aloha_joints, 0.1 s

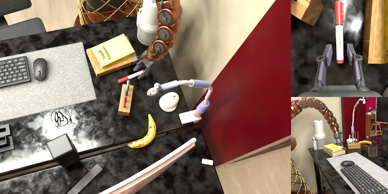R joints -12 20 1 20 -39 16 -62, 645 -23 22, 8 -43 -90, -98 -19 0, 35. Torso joints 591. Camera 1203 -280 1309, -31 18 -93, 28 96 9
[-0.207, 0.351, 0.023, 0.347, -0.684, 0.274, -1.087, 0.36, 0.591]

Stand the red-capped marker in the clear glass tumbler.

[-0.204, 0.351, 0.022, 0.348, -0.686, 0.271, -1.083, 0.36, 0.591]
